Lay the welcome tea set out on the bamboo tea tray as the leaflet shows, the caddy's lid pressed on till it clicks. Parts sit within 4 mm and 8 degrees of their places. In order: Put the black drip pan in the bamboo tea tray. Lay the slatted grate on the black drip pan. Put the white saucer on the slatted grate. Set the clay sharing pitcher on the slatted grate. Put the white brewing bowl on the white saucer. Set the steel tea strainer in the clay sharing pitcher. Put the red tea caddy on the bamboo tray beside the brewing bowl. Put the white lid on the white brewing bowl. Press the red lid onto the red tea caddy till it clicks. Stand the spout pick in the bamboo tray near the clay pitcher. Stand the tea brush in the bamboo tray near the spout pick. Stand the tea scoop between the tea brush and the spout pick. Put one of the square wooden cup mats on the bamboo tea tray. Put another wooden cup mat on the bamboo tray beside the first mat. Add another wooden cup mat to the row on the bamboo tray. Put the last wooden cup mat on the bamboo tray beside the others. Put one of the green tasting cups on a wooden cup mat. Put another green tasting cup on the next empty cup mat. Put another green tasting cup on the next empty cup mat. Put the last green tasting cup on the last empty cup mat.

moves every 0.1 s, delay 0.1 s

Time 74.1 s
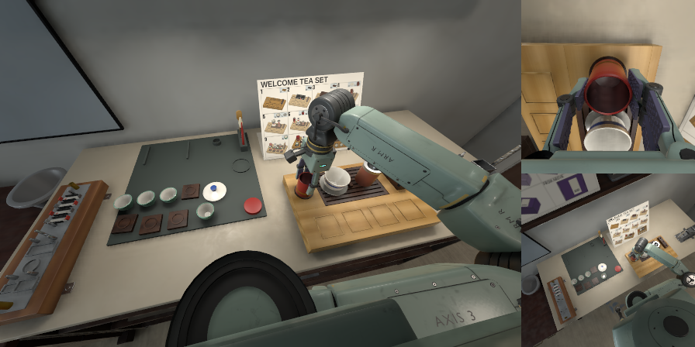C550 R537609332500600500479500598055e587558257 E489550

hold
R500496500
R500487500
R500476500
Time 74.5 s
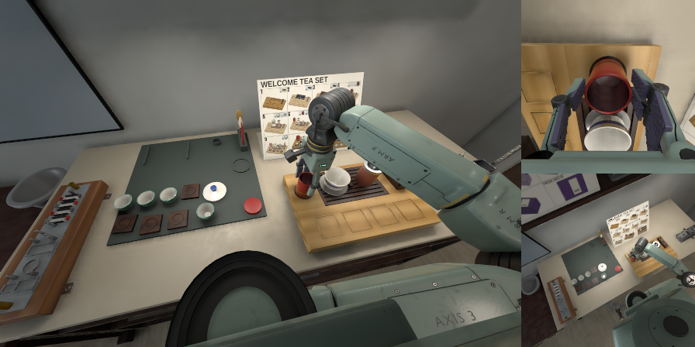C550 R537608332500600500479500598062e587558257 E489550

R498467500
R490467501
R475476502
R460490502500500500474
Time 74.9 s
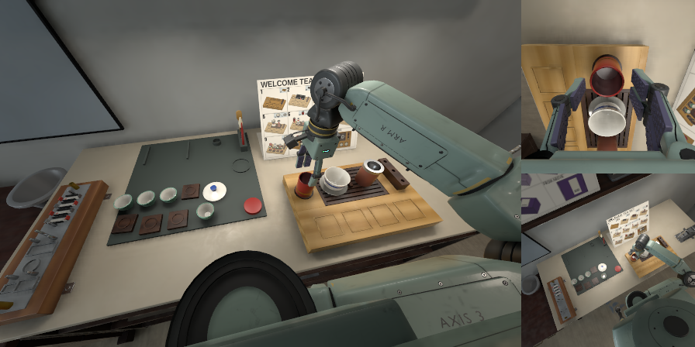C550 R535595332500600500479500598062e585552258 E489550

R450501502
R447507503
R445511503
R445513503
